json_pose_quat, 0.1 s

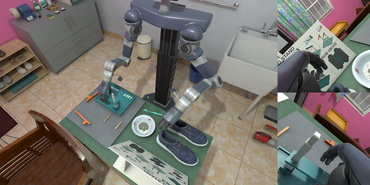R 514 -180 127, 1 0 -100, 100 -2 1, 52, tips 15 13 124, 24 80 125, 6 80 125, -10 42 58, -22 40 53. L 521 290 203, 24 -9 -97, -91 33 -26, 48, tips 15 -15 124, 24 -78 125, 6 -78 125, -10 -40 66, -21 -39 60. Base. Camera 908 411 1039, -48 -36 -80, -55 84 -5
{"right": {"position": [0.514, -0.180, 0.127], "rotation": [0.002, 0.714, 0.700, 0.002], "gripper": 0.052, "thumb": [0.015, 0.013, 0.124], "index": [0.024, 0.080, 0.125], "middle": [0.006, 0.080, 0.125], "ring": [-0.010, 0.042, 0.058], "little": [-0.022, 0.040, 0.053]}, "left": {"position": [0.521, 0.290, 0.203], "rotation": [0.075, -0.568, 0.813, -0.106], "gripper": 0.048, "thumb": [0.015, -0.015, 0.124], "index": [0.024, -0.078, 0.125], "middle": [0.006, -0.078, 0.125], "ring": [-0.010, -0.040, 0.066], "little": [-0.021, -0.039, 0.060]}, "base": [0.000, 0.000, 0.000]}

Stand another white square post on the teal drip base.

{"right": {"position": [0.513, -0.181, 0.160], "rotation": [0.002, 0.711, 0.703, 0.001], "gripper": 0.066, "thumb": [0.015, 0.006, 0.124], "index": [0.024, 0.087, 0.125], "middle": [0.006, 0.088, 0.125], "ring": [-0.010, 0.041, 0.062], "little": [-0.021, 0.039, 0.055]}, "left": {"position": [0.522, 0.290, 0.202], "thumb": [0.015, -0.016, 0.124], "index": [0.024, -0.079, 0.125], "little": [-0.021, -0.039, 0.059]}}
